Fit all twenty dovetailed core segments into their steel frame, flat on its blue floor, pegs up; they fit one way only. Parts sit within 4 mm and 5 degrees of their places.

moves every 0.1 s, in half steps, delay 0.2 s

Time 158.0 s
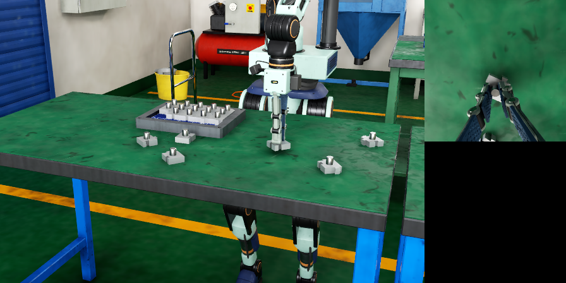C519 R540608574500600500544500590017e574477629

R411468575504432500500
R410490577505430498500
R408496576504428500500
R411498575504428502500
R414498575505426503500e453486525
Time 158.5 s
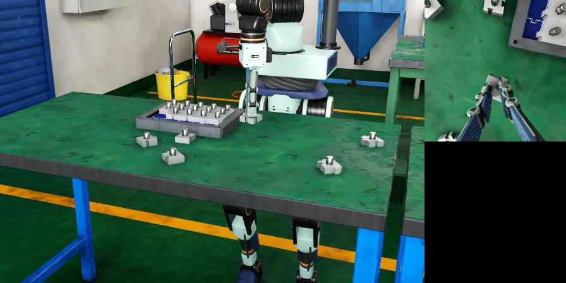C519 R523594589500600503492498600017e559464640

R415498573505426503500
R417498569504428505500
R415498573503426504500
R415498573503426504500
R412498574503428504500
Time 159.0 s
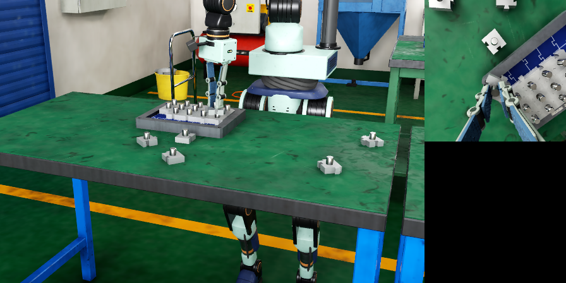C519 R496594611496600505426493566017e544460648

R410498577503428504500
R407498580503428504500
R407498580502432505500
R415504573500440504500
R427514563500452504500
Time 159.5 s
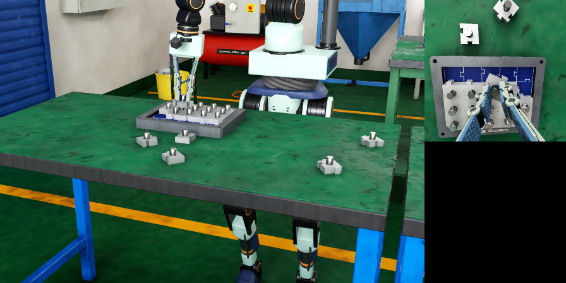C519 R472594632491600502400491503017e528458660

R458524537501472503500
R486528511
R501522498
R503512499500498500500
hold
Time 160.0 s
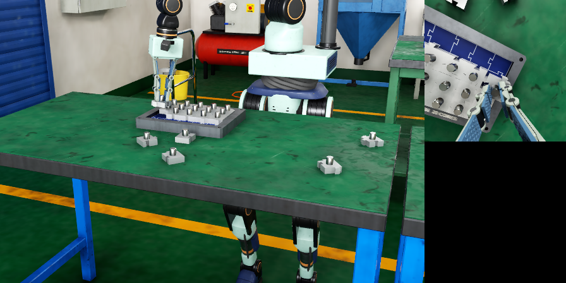C519 R456599645489599498406489468017e515461668

hold
hold
R500500500499502502500
R502502501
R502504501500502500500
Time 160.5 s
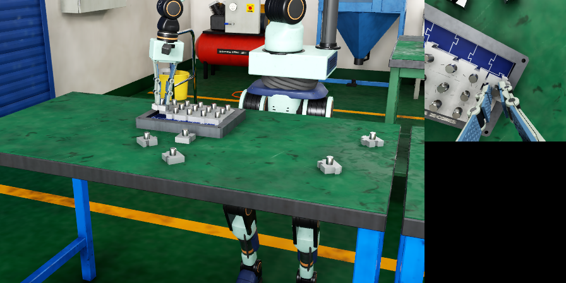C519 R456601645489599497406489467017e514462668

R502506501500502500500
R502506501
R508502502
R508502502501500498500
R500506500502500492500
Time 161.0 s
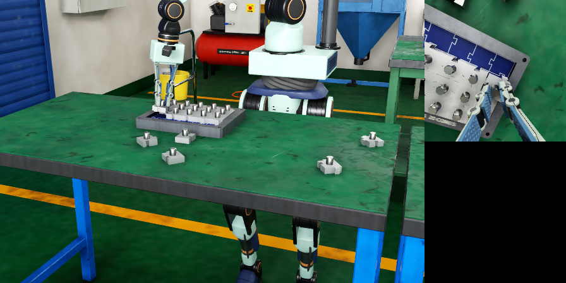C519 R457602645488599497406488468017e514462667

R498508499503500486500
R498510499503500486500
R500510500503500490500
R500510500502500492500
R502510501
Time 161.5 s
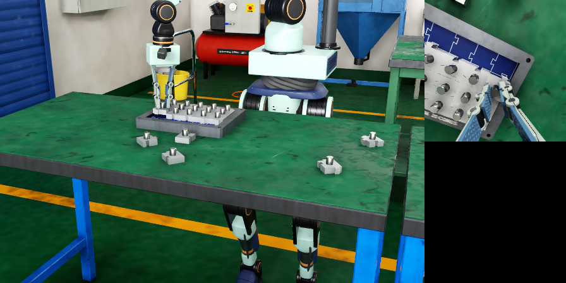C519 R457604645497600500405497468017e510465667

R502510501
R502508501
R502504501
R502502501
hold
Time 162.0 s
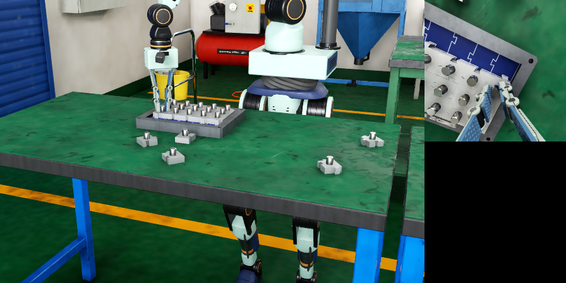C519 R456607645500600500405500468017e507468666

hold
R500498500
hold
hold
hold
R500500500500500500511
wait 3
R500496500
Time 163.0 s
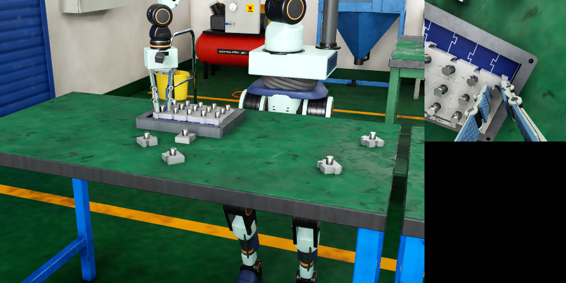C519 R456607645500600500405500468028e507468666

R502476501
R506458492500506500509
R521460455500524500500
R535474415500540500500
R543488392501550498500
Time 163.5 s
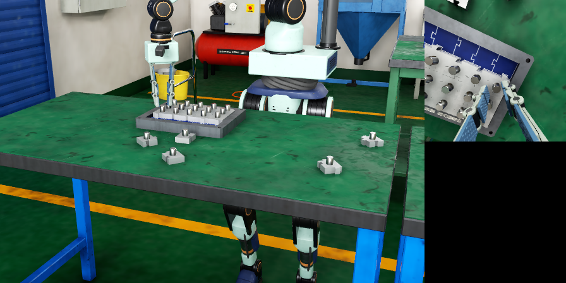C519 R457601643500600500404500472031e510465667

R546496386501556498500
R547500389500558500500
R547502389500556500500
R544506399498550499500
R537514411498542499500
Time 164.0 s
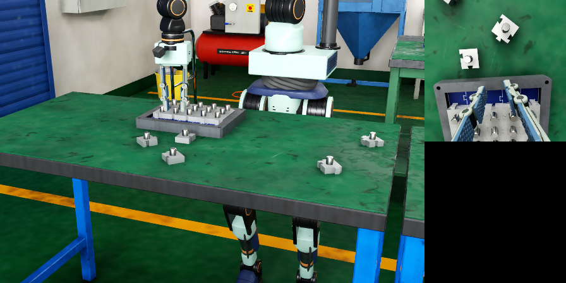C519 R470598614500600501402500522037e520467651

R522524444499530502500
R512530472499518502500
R505520491498508499500
hold
hold
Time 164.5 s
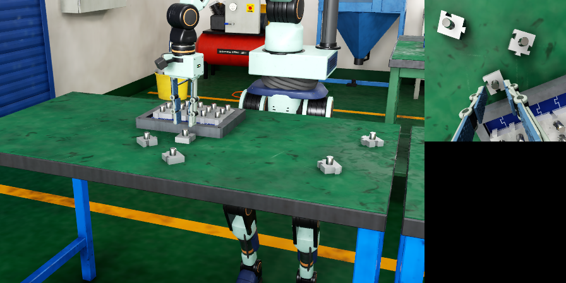C519 R477604597500600501413499550037e526474639

hold
R500512500
R499524502499500502491
R499532502
R500530500
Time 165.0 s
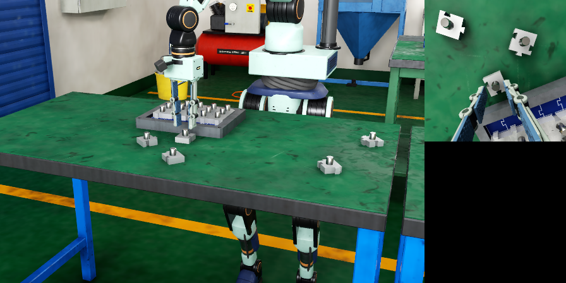C519 R477606597500600500413500550037e525474638

R501522498
R500514500
R500506500
hold
hold
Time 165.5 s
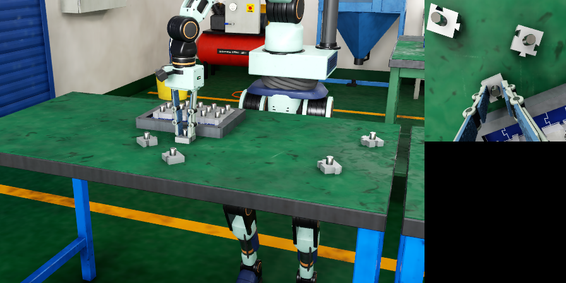C519 R477611597500600500413500550028e523478636

R499504502500500500490
R499504502500500500490
R500504500500500500490
R500502500500500500480
R500502500
hold
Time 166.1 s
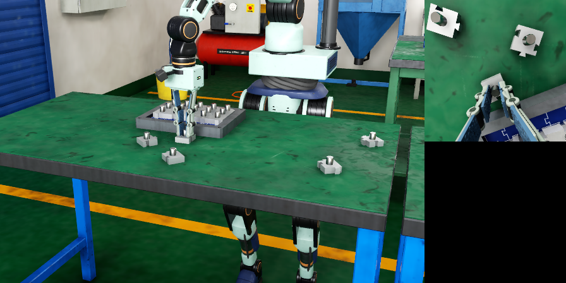C519 R477612597500600500413500550018e523478636

hold
hold
hold
hold
R500482500500494500500
R502462501500486500500
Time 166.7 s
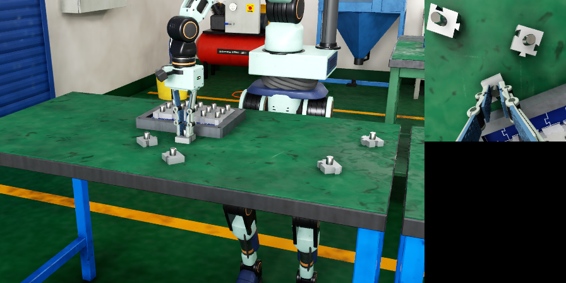C519 R477612597500600500413500550017e523478636

R504444505503466499500
R510440512504446500500
R518446518504434500500
R526458525504432500500
R531472527504432500500
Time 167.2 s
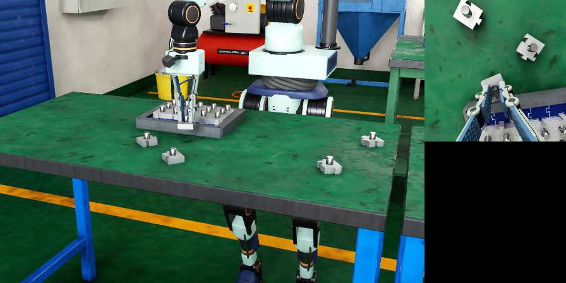C519 R478600599500600502402499520017e525471642

R533482531504432500500e517472529
R536490535504432500500e517474527
R539496534504432502500
R540498536504432502500
R540500536504434502500
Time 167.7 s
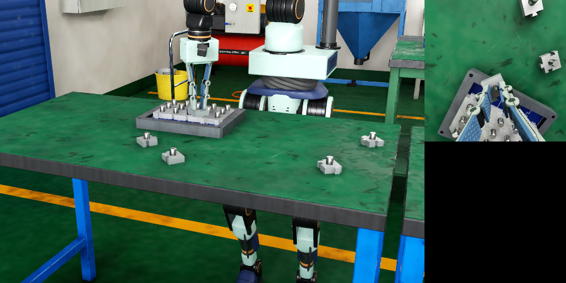C519 R487594607497600504410499456017e529463651

R537508533504438502500
R533518528504448502500
R519524516502470501500
R506526505500490500500
R500520500
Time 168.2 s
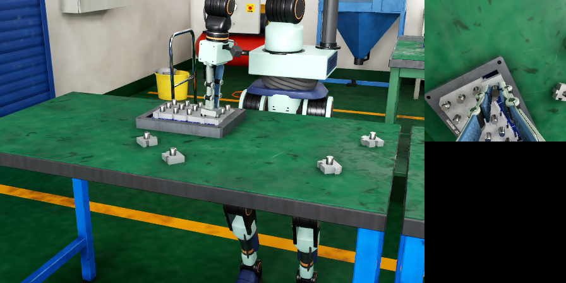C519 R497597616492600504448499415017e532458658

R500512500
hold
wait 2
R502500501
R502504501
R502506501
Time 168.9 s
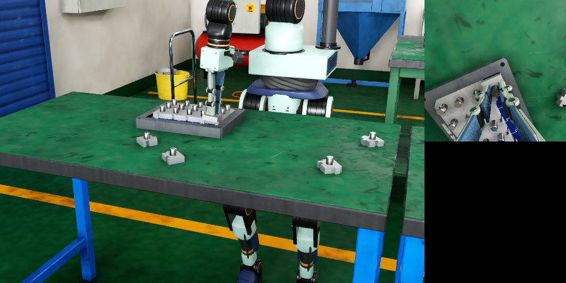C519 R497601616492600503449499414017e531459656

R502508501
R501506503
R500502504
R499500506
R495500504
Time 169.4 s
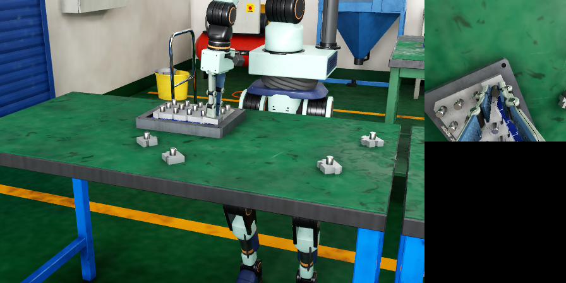C519 R497603617492600503449499414017e530460654

R495502504499500497500
R495506504499500493500
R495508504498500490500
R496510503496500491500
R499510502497500494500
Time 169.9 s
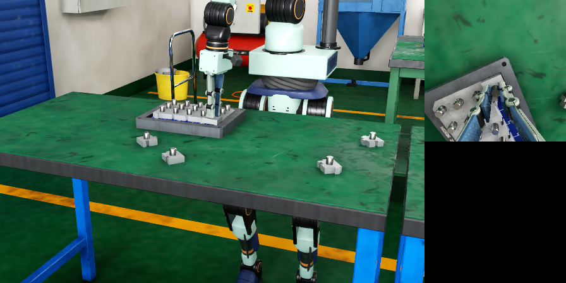C519 R497604617495600502449500414017e528461655

R502508501
R504508502
R504506502
R504504502
hold
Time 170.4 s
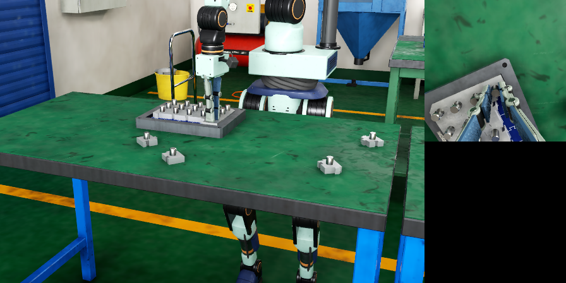C519 R497607617500600500449500414017e523462656

hold
R500498500500500500500
hold
hold
hold
R500500500500500500511
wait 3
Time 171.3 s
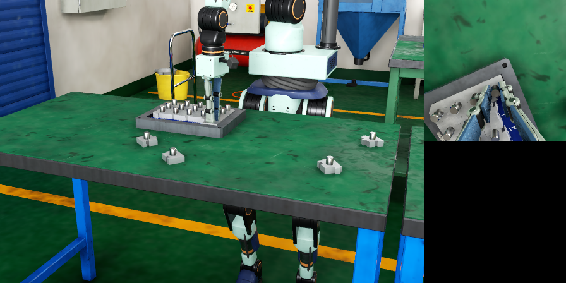C519 R497607617500600500449500414022e523462656

R502500501
R502482501
R505462498500500500509
R530458473
R558468440
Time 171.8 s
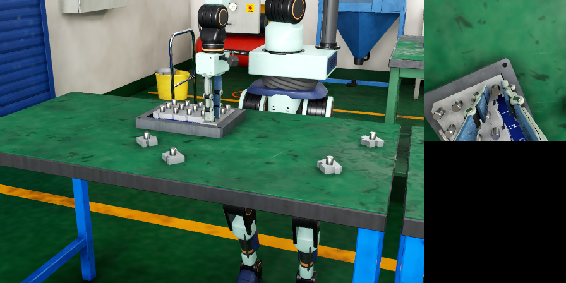C519 R497604617500600500449500414028e524462657

R574484419
R579494413
R582500412499502497500
R584502413
R584500413498502499500
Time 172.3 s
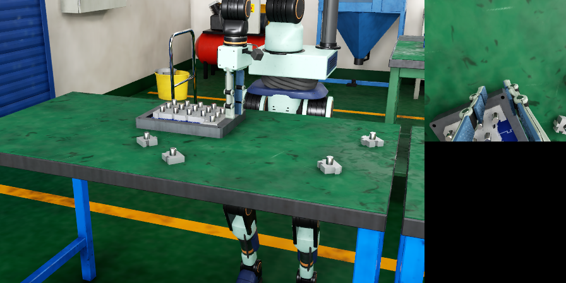C519 R514598599500600501449500414037e533460653

R584500413
R582500412
R582500412498502499500
R582500412
R582500412
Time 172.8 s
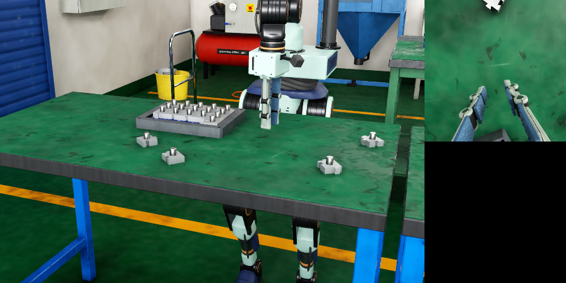C519 R535598577500600501448501415037e543467639

R582500412
R581502414498502499500
R575506422
R566512430
R546522452497500501500
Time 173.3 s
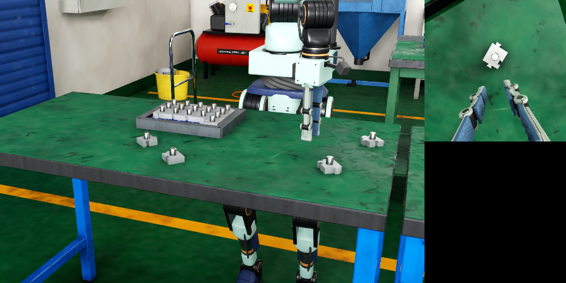C519 R559599551500600501446501416037e553479626

R523530474
R507522490
hold
hold
hold
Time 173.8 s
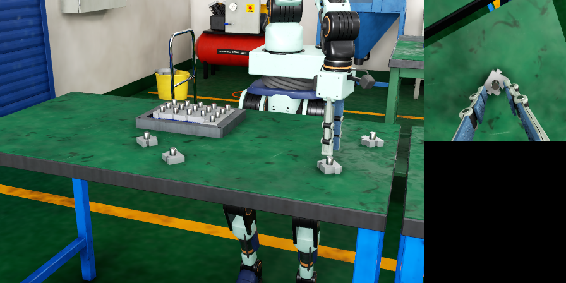C519 R568604542500600500446500416037e559491618

R498512499
R499526497500502500491
R499532497
R500530500
R500522500e507510495
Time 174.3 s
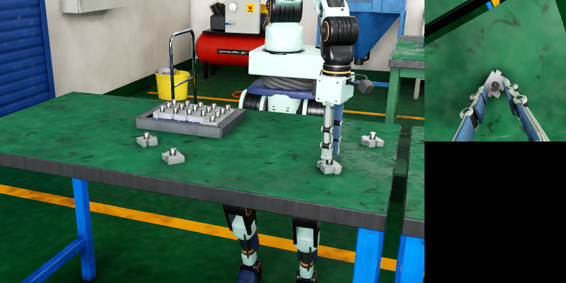C519 R568607542500600500445500416035e559492617

R500516500
hold
hold
R500504500500500500472
hold
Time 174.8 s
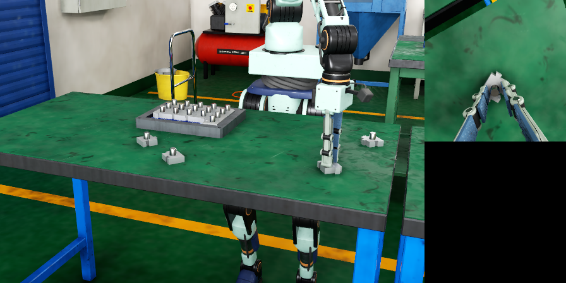C519 R568611542500600500445500416028e560494616

R500504500
hold
hold
hold
hold
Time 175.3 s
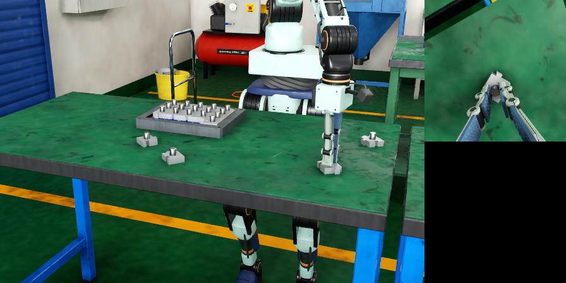C519 R568612542500600500445500416017e560494616

hold
R499478502500502500500
R495450506500510500500
R476424524498526499500
R454420546499542497500
R432438566499552497500
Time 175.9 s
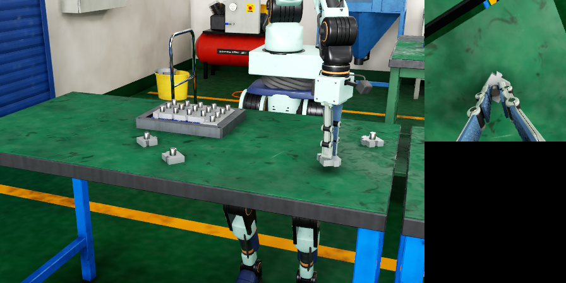C519 R567605543500600499440500420017e560491617

R418466579499558497500
R413488585498562499500
R410496586498566499500
R413498585498568499500
R413498585499568502500
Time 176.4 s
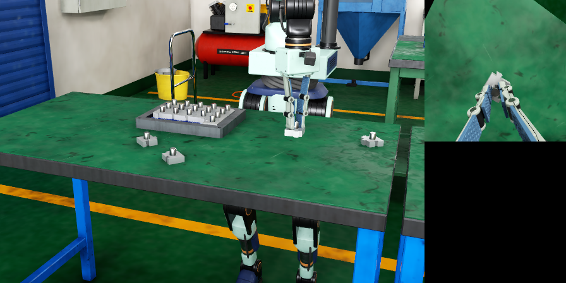C519 R546594563501600496408499462017e554471633

R409498588499570502500
R413498585499570502500
R410498586499570502500
R413498585499568502500
R413498585499566502500e493488521
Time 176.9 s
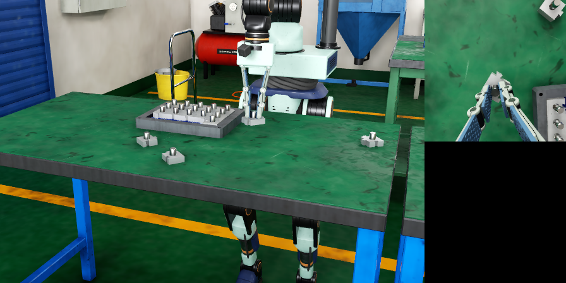C519 R522594587497600494404499528017e550461645

R411500589498566504500
R413498585500562504500
R413500585501558503500
R419506577501548503500
R435516565501538503500
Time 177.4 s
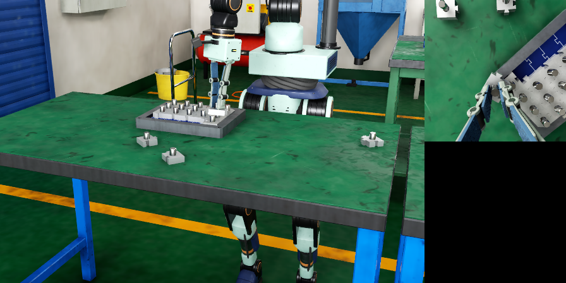C519 R497594611491600496439498579017e546457652

R460524538501524503500
R487528511
R500522500
R503512499
hold
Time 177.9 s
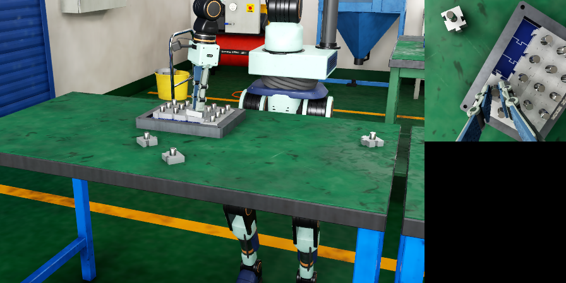C519 R486600622489599499460497591017e539460650

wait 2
R500500500
R499502502500502500500
R499504502
R500506500
R502506501
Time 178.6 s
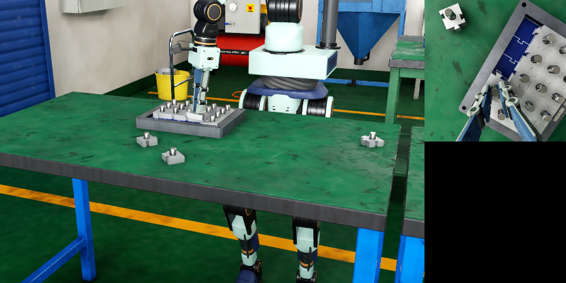C519 R486601622489599499460497591017e538461649

R505502503
R507502504501500498500
R504506502500500491500
R500510500501500485500
R500512500503500486500
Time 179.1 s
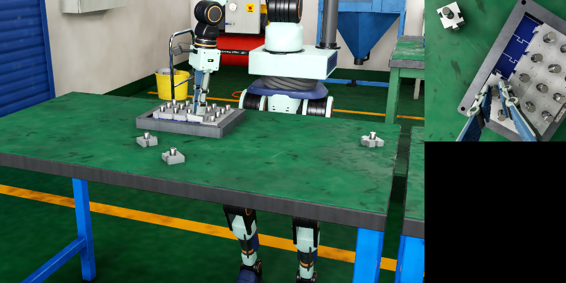C519 R486603622489599498460497592017e538461649

R502510501503500490500
R502510501501500494500
R502508501500500496500
R504508502
R504508502
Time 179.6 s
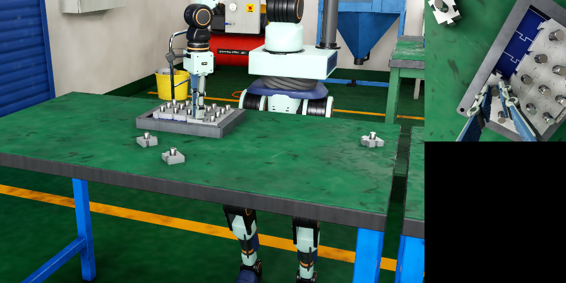C519 R485606622499600500460500592017e531464647

R504506502
hold
hold
R500498500500500500500
hold
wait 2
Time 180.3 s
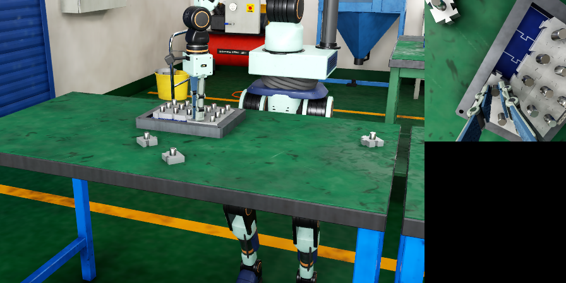C519 R485607622500600500460500592017e530465647

R500500500500500500510
hold
hold
hold
R500498500
R502484501501500498500
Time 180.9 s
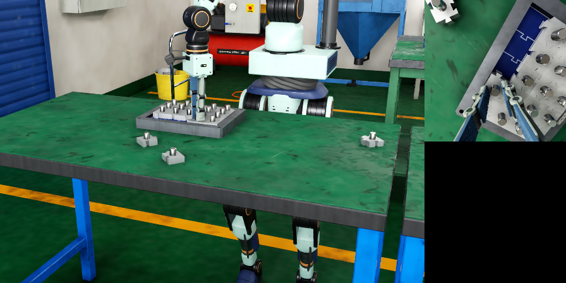C519 R485607622500600500460500592027e530465647

R500466500501500498510
R475460478
R444468453
R422484433500502500500
R416496427
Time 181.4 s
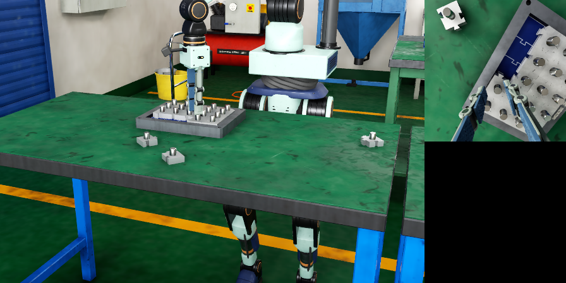C519 R482600619500600500460500592037e532463648

R414500426
R414502426
R420506429499502502500
R432514440
R455524461
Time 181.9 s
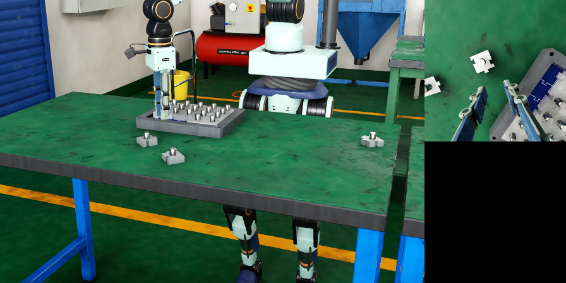C519 R458599599501600501461499592037e521477638

R478530482
R492520494
R497506496497500501500
hold
hold
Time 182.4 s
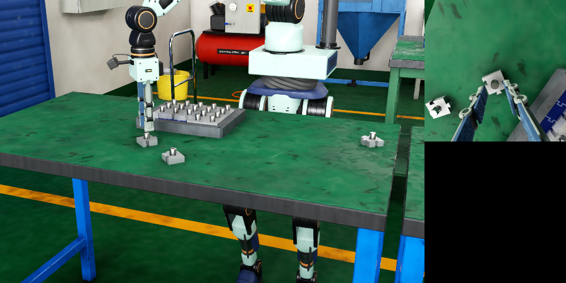C519 R450604591500600501462500592037e513490632

R498512499
R498524499499500502490
R498532499
R500530500
R500522500
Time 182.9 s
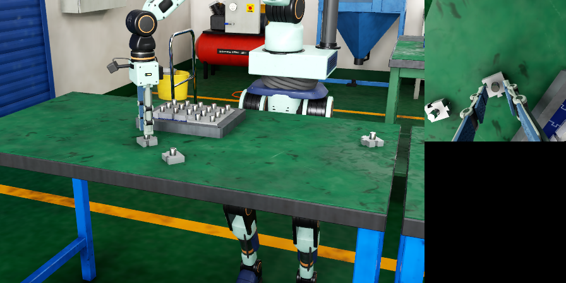C519 R450607591500600500462500592035e513491632

R500514500
hold
R500504500
R500504500500500500490
R500504500500500500490
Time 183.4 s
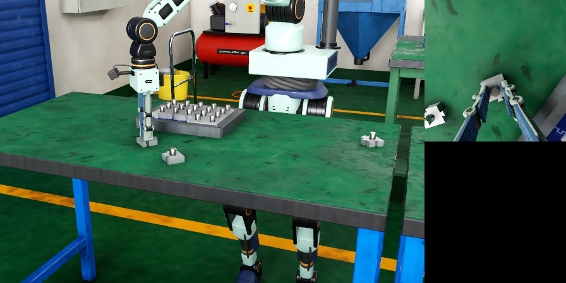C519 R450611591500600500462500592027e511493631

R501504498500500500490
R501504498500500500481
hold
hold
hold
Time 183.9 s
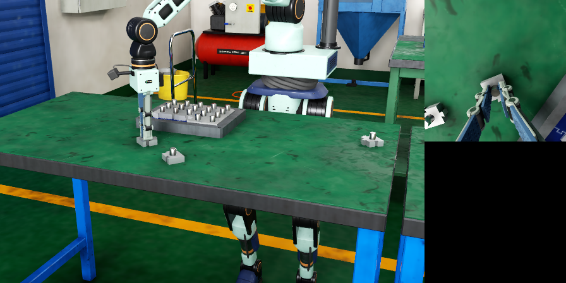C519 R450612591500600500462500592018e512493631

hold
R503480499500498500500
R504456505500494500500
R517428524499480502500
R533420549501466503500
